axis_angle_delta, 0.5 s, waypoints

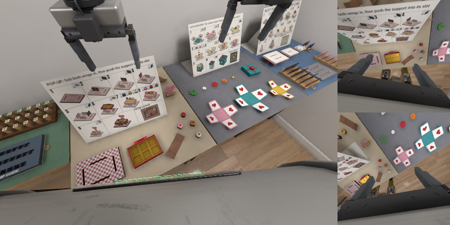R 448 -250 1185, 0 0 -100, 0 -100 0, 110. L 388 114 1158, 0 0 -100, 0 -100 0, 110. Base. Head -5 58. Camera 109 -6 1343, 53 -5 -85, -9 -100 0

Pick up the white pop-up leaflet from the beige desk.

right position: 0.0 0.0 0.0
left position: 0.2 8.6 2.2
base: 0.0 0.0 0.0
